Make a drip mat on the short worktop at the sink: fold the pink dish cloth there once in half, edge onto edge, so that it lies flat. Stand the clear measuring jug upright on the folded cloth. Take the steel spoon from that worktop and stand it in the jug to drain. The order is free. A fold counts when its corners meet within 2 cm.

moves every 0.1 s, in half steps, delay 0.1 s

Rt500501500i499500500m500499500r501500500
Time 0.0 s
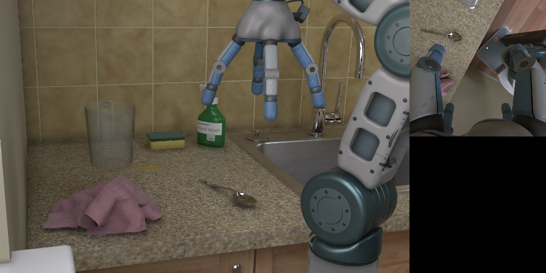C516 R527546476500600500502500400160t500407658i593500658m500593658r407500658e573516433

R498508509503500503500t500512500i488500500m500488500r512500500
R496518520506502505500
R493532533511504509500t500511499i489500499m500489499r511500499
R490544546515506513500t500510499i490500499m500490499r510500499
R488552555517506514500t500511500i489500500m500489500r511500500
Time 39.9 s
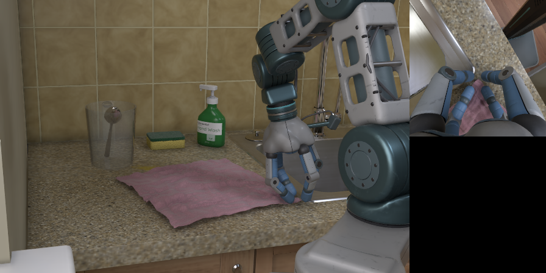C516 R553604515525597493415518451026t500478657i522500658m500522657r477500657e558501465

R496502502t500505500m500495500r504500500
R496502502t500505500i496500500m500495500r504500500
R494502501t500505500i495500500m500496500r504500500
R494502501t500505500i495500500m500496500r504500500
R493502502t500505500i495500500m500496500r504500500
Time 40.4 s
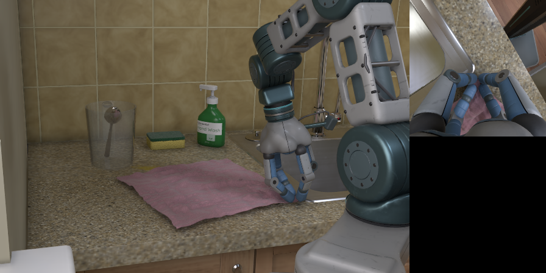C516 R551604516525597493415518451010t500486657i515500657m500515657r484500657e557501466

Rt500505500i495500500m500496501r504500501
R496502502t500506500i494500500m500496501r504500501
Rt500506499i493500499m500495500r504500500
Rt500508499i492500499m500494500r506500500
Rt500509498i490500498m500492499r507500499
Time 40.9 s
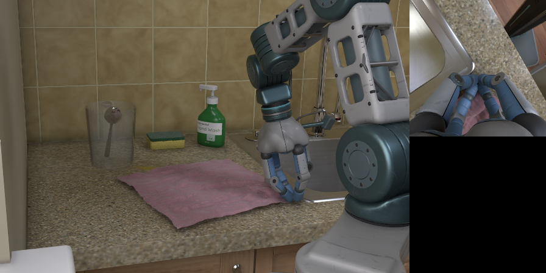C516 R550604516525597493415518451002t500490659i511500660m500511659r488500658e557501466

Rm500492499r508500499
Rm500491498r509500498
Ri490500495m500493496r507500497
Rt500512494i484500492m500488493r512500494
Rt500515492i480500489m500483490r516500491
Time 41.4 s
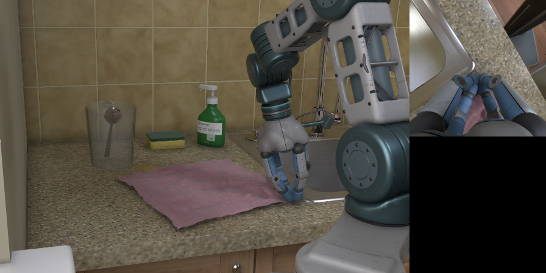C516 R550604516525597493415518451001t500490661i511500662m500510661r489500660e557501466

R500506500i481500490
R500504500t500514493i481500490m500484492
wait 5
R497490500
R493476499
R485460503
R478454505
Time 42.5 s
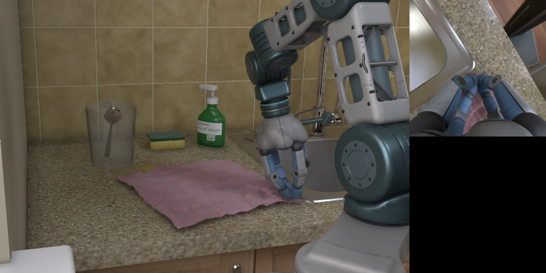C516 R549602516525597493415518451000t500491661i510500661m500510660r489500660e557501465

R478460505
R482472503t500503496i495500496m500496497r505500497
R490486502i496500496
Rt500503497m500496497r505500497
Rt500505497i493500495m500493496r507500496
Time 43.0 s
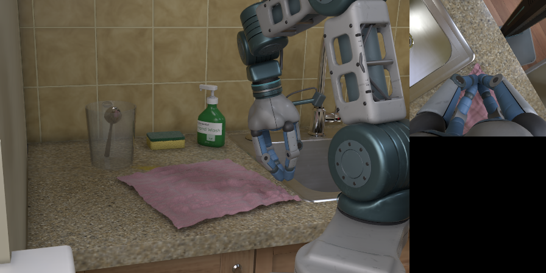C516 R545593517525597493415518451002t500490660i512500661m500511660r488500660e555499464

Rt500507496i490500495m500491495r509500495
Rr510500495
R497500497t500506497r509500496
R488500490502498501500t500500498i497500497m500498497r502500497
R472498477502498504500t500488499i510500498m500511498r490500498
R453498459502496507500t500482499i518500498m500518499r482500499
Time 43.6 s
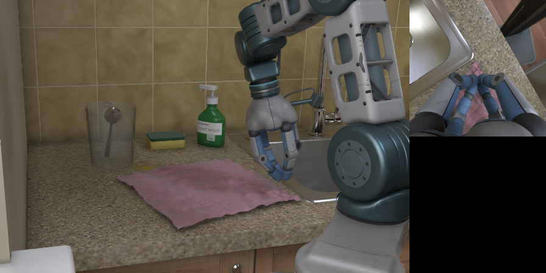C516 R543593516524597494415518450003t500489658i512500659m500511659r488500659e555499463

R435498447502496510500m500518499r483500499
R424498438503496513500t500490500m500512500r489500500
R418496433501496514500m500505500
R416496432501494514500t500499500
R415498430501494514500
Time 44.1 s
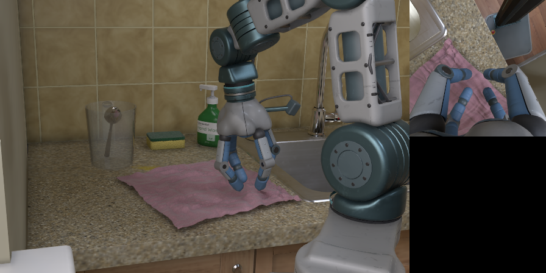C516 R524592501515599497416511447039t500471658i529500658m500529658r471500658e556496454

R415498430501494514500
R416498432503494515500i499500500m500499500r501500500
R421504435503496515500
R427510440501496514500
R438522452
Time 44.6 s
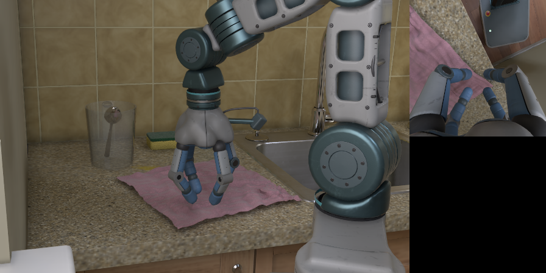C516 R502593483503600501418503444038t500471658i529500658m500528658r471500658e555495449

R452532464499498504500
R469536475
R480530484
R491516492
R497504497
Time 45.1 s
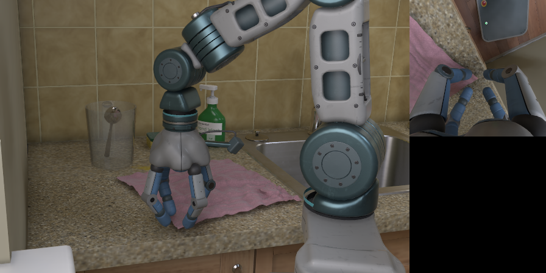C516 R493600476501600501418501442038t500471658i528500658m500528658r472500658e548496450

hold
R500500500
R499502502
R499510507
R500518513
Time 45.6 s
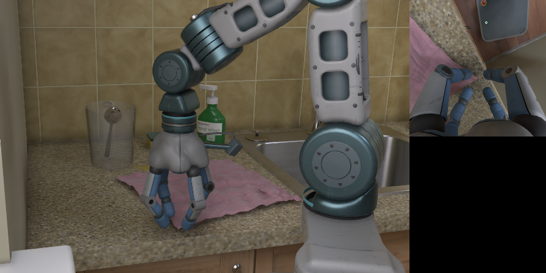C516 R492601476500600501418500442038t500471658i528500658m500528658r472500658e547496451

R500522510e490508512
R499520507
hold
R500504500
hold
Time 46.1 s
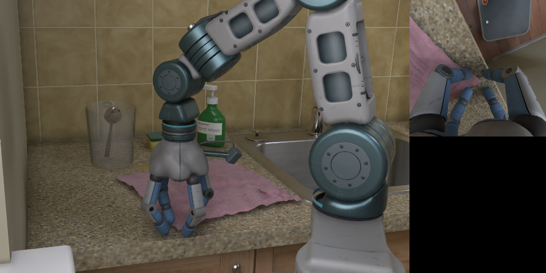C516 R492605478500600501418501442038t500471658i528500658m500528658r472500658e545497453

hold
R500502500t500505500i495500500m500495500r505500500
R500502503
R501502506t500505500i495500500m500495500r505500500
R501502506t500505500i495500500m500495500r505500500
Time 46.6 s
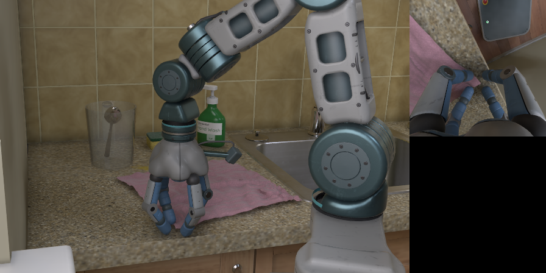C516 R492605478500600501418501442030t500476657i525500658m500524658r475500658e544497453

R502500504t500505500i495500500m500495500r505500500
R502502504t500505500i495500500m500495500r505500500
R501502506t500505500i495500500m500495500r505500500
R501500506t500505500i495500500m500495500r505500500
R502500507t500504500i495500500m500495500r505500500
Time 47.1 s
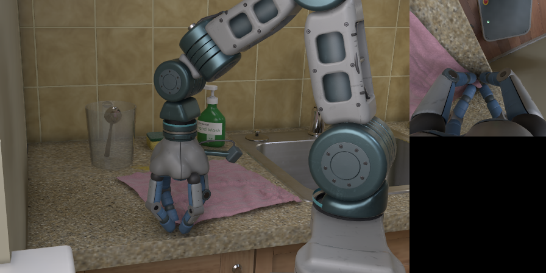C516 R493605479500600501418500442015t500483657i518500658m500518658r482500658e544497453

Rt500505500i495500500m500495500r505500500
R501502506t500504500i495500500m500495500r505500500
R501502506t500505500i494500500m500494500r506500500
R502502504t500501500i494500500m500494500r507500500
R502502504i493500499m500493499r502500499
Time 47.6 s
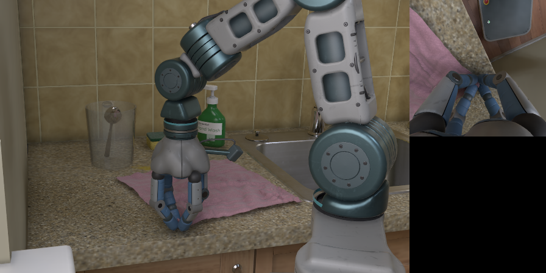C516 R493605481500600501418500442006t500487658i512500659m500513659r486500659e544497454

Ri492500498m500491498
R502502501t500501499i491500498m500490498
Rt500503499i494500498m500493498r505500498
Rt500506497i490500494m500490494r510500495
Rt500509496i486500491m500485491r515500493
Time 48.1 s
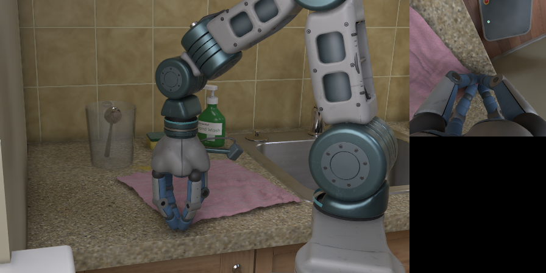C516 R493604481500600500418500442005t500487658i510500660m500511661r486500659e545497454

R502498501t500509496
R502484501
R504466508i486500493
R506454518
R506454521
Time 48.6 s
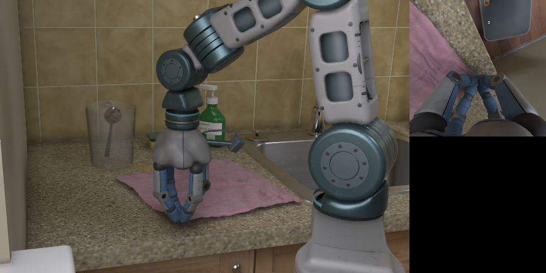C516 R494600482500600501418500442004t500487658i510500659m500510660r487500659e547497453

R505464519
R503478513m500486492
hold
hold
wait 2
R503492515500502500500
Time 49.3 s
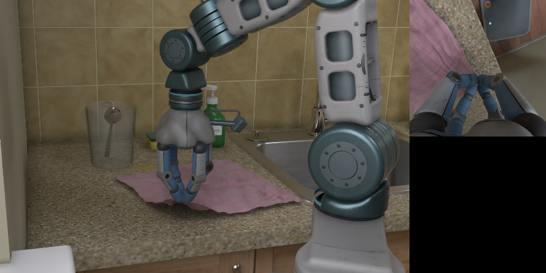C516 R495593486500600500418500442004t500487658i510500659m500510660r487500659e550496452

R509486533500506500500
R517480555500508500500
R524480569500512500500
R532484578501518498500
R536492579503524497500
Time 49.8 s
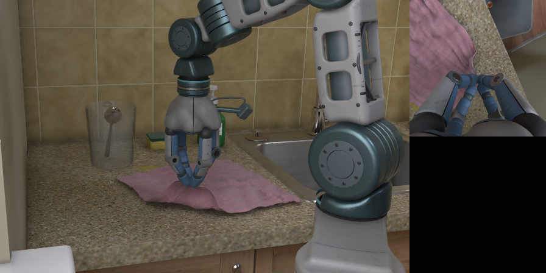C516 R499589498500600500414500449004t500487658i510500659m500510660r487500659e550496454

R540502577504526495500
R543508574504528495500
R545508565505530494500
R547506554507532495500
R544506541507534495500
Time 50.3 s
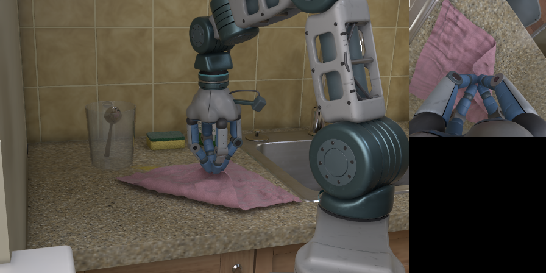C516 R510590517505600502404505472004t500487658i510500659m500510659r487500659e548498462

R544504531508536494500
R544504526508536494500
R545502521508536496500e516502503
R544500516508538496500
R544498510508538496500
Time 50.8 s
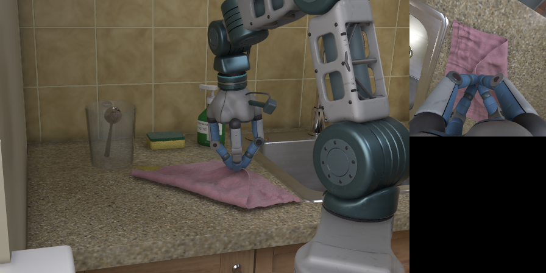C516 R522591525510599506401510505004t500487658i510500659m500510659r487500659e549499464

R540498505508536496500
R541498500507536498500
R541496495507536498500
R537496489508536499500
R534494484510536498500
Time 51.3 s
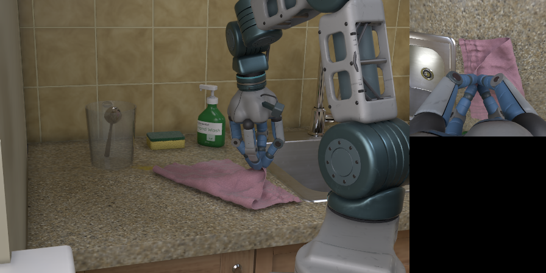C516 R533590525515599509408510539004t500487658i510500659m500510659r487500659e553498462

R534494481507534498500
R524496483506526499500
R517498488504518498500
hold
R501500498500502500500
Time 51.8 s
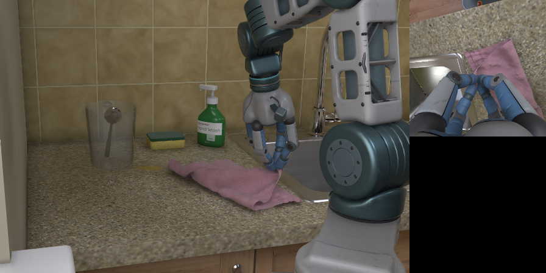C516 R540589521518598511421508560004t500487658i510500659m500510659r487500659e557496456

hold
R501500498
hold
hold
R509492495503506500500
R519482490504514498500
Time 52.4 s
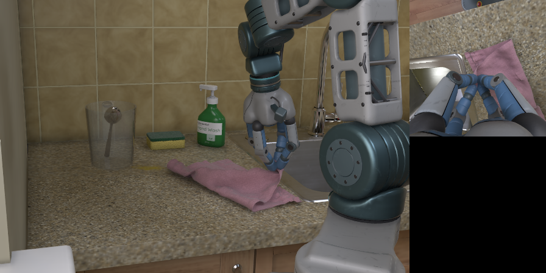C516 R540589521518598511421508561004t500487658i510500659m500510659r487500659e557496456

R528474484506520499500
R532472483506522499500
R530476483506520499500
R521482487504516498500
R512490495503510500500
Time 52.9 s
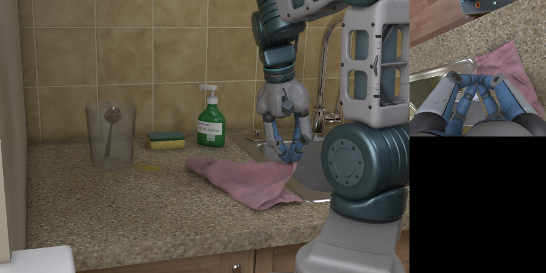C516 R548583517520597512432505574004t500487658i510500659m500510659r487500659e562495450

R504496498
hold
hold
hold
hold
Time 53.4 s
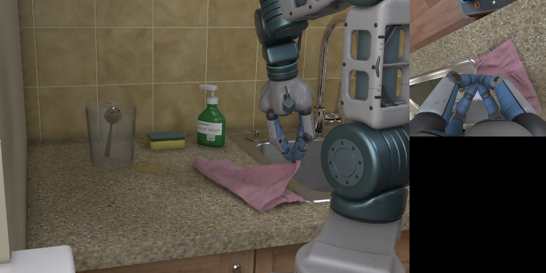C516 R549582517521597512435504576004t500487658i510500659m500510659r487500659e563495448

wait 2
R493498496497494500500
R482494493496486499500
R470488489494476501500
R461484484492470501500
R458484481490466502500
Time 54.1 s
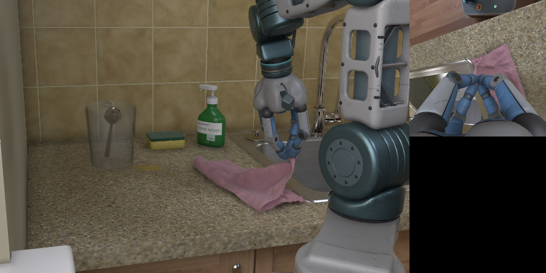C516 R544580515519597512426506567004t500487658i510500659m500510659r487500659e562495448

R456484482490464502500
R455486479490464502500
R454488478489466504500e503500503
R451492475491466505500
R450494472491464505500
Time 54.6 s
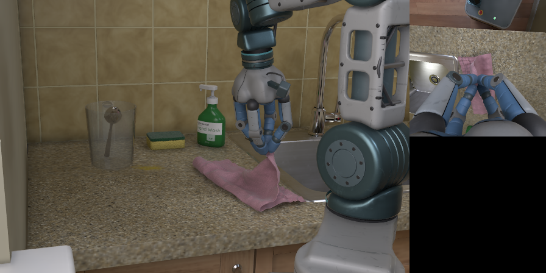C516 R532577509513599508408509539004t500487658i510500659m500510659r487500659e562495447

R450498469491464505500
R450500469492464506500
R453506472492466506500
R455510473492466506500
R456516474493464505500
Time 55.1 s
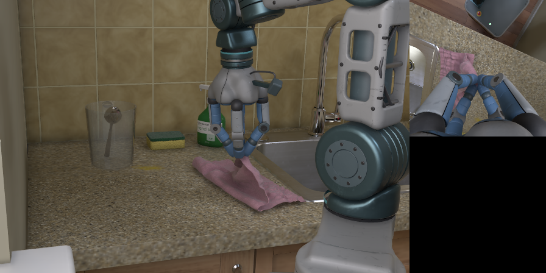C516 R519577502507600504400506507004t500487658i510500659m500510659r487500659e561495447

R459520474495464506500
R459524474495464506500
R459528474495464506500
R458534476496464505500
R458540473497464503500
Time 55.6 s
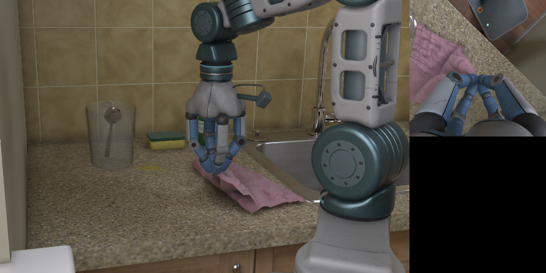C516 R507583495501600501404502473004t500487658i510500659m500510659r487500659e558495448

R456546472497466503500
R458548473499466502500
R468540479500474500500
R480526486502482501500
R491512492
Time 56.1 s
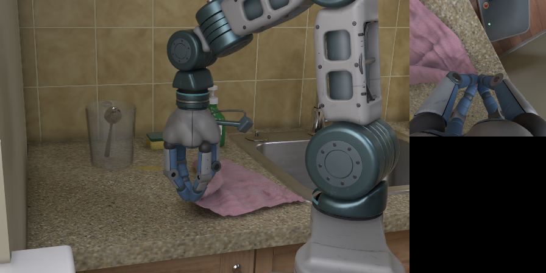C516 R497595488501600500415500447004t500487658i510500659m500510659r487500659e550496452

R497504497
R499500502500500500500
hold
hold
hold
R498508496500498500500
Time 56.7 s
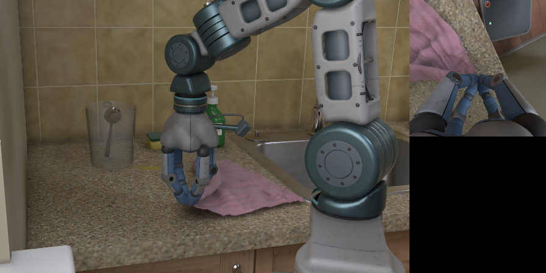C516 R497595488500600500416500445004t500487658i510500659m500510659r487500659e549496452

R496518492500496500500
R495522488500494500500
R495518491
R497510495t500504497i492500495m500492495r508500495
Rt500497498i503500497m500503497r498500497
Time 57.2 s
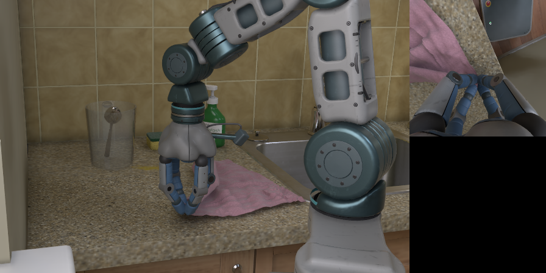C516 R496600486500600500418500443004t500487658i510500659m500510659r487500659e547496453

Rt500492499i511500498m500510498r492500499
Rt500491500i511500499m500511499r491500500
hold
Rt500498500m500504500
Rr499500500
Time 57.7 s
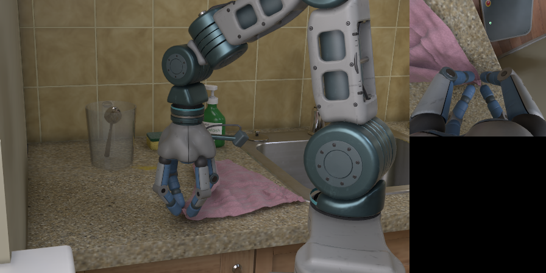C516 R495600486500600500418500443024t500478658i521500658m500521658r479500658e547496453

hold
hold
hold
R500498500
R500496500
R500492500
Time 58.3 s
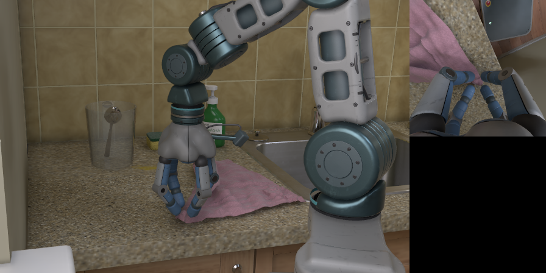C516 R495599486500600500418500443024t500478657i522500658m500521657r478500658e547496453

R500488500t500494500i506500500m500506500r494500500
R500484503500504500500t500493500i507500500m500507500r493500500
R501482506498510499500
R500476513498520499500
R499470517500528500500
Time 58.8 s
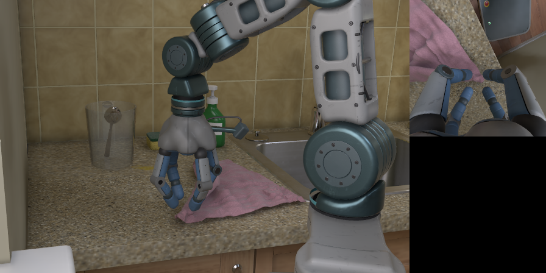C516 R496596487500600500415500447036t500472657i528500658m500527657r472500658e548496452

R501470524500532500500m500501500
R502474530500534500500
R501480537500536500500
R500486541500536500500
R500494544500536500500e489508522
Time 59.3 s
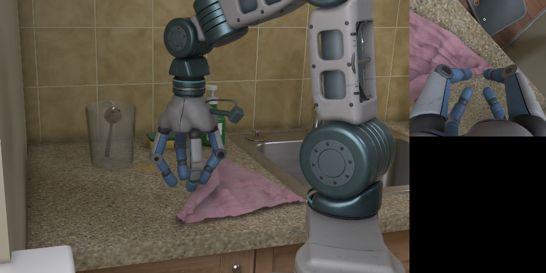C516 R496589495500600500403500475038t500472657i528500658m500528658r472500658e548496453

R500498547500536500500
R502500548500536500500
R501498550502534501500
R499500551502534501500
R501500550500536500500
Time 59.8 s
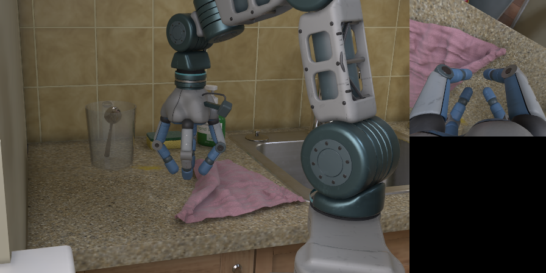C516 R496588507500600500400500508038t500472657i528500658m500528658r471500658e545498459

R501500550500536500500
R499498548501536498500
R502498548503536500500
R500500547502536501500
R501500550500534500500
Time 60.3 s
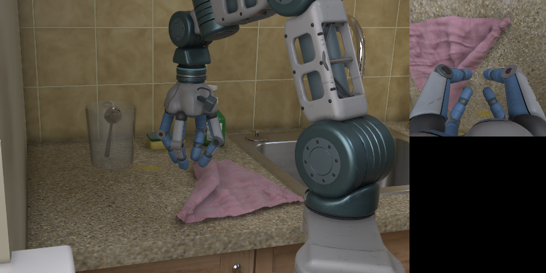C516 R496588520500600500409500540038t500472657i528500658m500528658r471500658e540500466

R501498550500534500500
R501498550500536500500
R502498548500536500500
R501500550503536500500
R499500548503536500500
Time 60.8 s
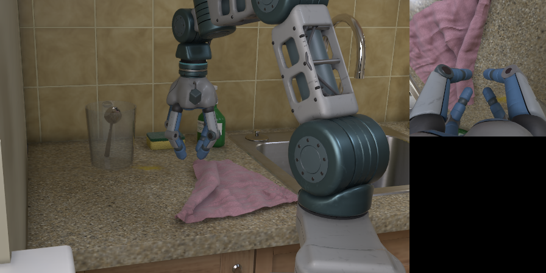C516 R497588534500600499427500568038t500472657i528500658m500529658r471500658e535504475

R499500548500534500500
R501500550500534500500
R500504547500536500500e491524534
R501506542503536500500e493524531
R502512538503532500500e490524528
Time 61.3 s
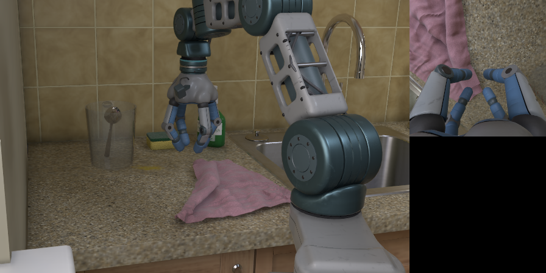C516 R497588546500600499453501588038t500472657i528500658m500529658r471500658e531509484

R501518537502532501500e487522525
R499524533500534500500e487524525
R500528531500534500500
R501528524502528501500
R499522517502520501500
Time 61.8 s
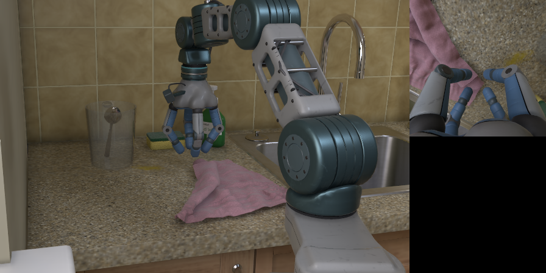C516 R497594556500600500481500598038t500472657i528500658m500529658r471500658e528516491

R499512507
hold
R502500501501500498500
hold
R498500499500500500500
